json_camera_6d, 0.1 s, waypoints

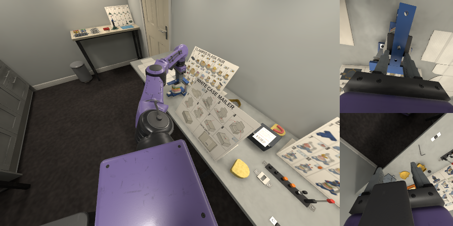R 446 485 27, 0 61 79, 2 -79 61, 73. L 72 -268 897, 0 61 79, -50 -68 53, 37. Base. Head 74 52. Camera 674, 0 -62 -79
{"right": {"position": [0.446, 0.485, 0.027], "rotation": [-1.000, -0.009, 0.013, 0.015, -0.789, 0.615], "gripper": 0.073}, "left": {"position": [0.072, -0.268, 0.897], "rotation": [-0.866, 0.397, -0.305, -0.501, -0.682, 0.533], "gripper": 0.037}, "base": [0.000, 0.000, 0.000], "head": [1.295, 0.904]}

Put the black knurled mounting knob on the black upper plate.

{"right": {"position": [0.445, 0.485, 0.027], "rotation": [-1.000, -0.006, 0.010, 0.011, -0.789, 0.614], "gripper": 0.073}, "left": {"position": [0.069, -0.276, 0.881], "rotation": [-0.865, 0.398, -0.305, -0.501, -0.682, 0.533], "gripper": 0.037}, "base": [0.000, 0.000, 0.000], "head": [1.291, 0.904]}
